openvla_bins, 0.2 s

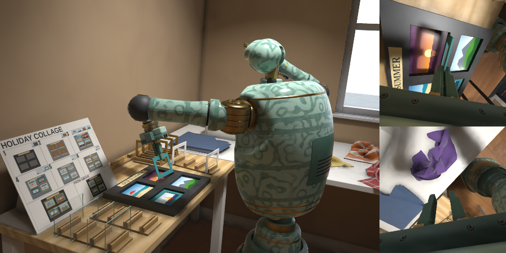R 394 -120 1819, -5 97 23, 50 23 -84, 26. L -123 130 1538, 30 95 -2, 85 -28 -44, 2. Base. Camera 605, 6 -97 -24

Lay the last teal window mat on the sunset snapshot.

128 128 128 128 128 128 60 129 131 130 128 128 128 0 128 128 128
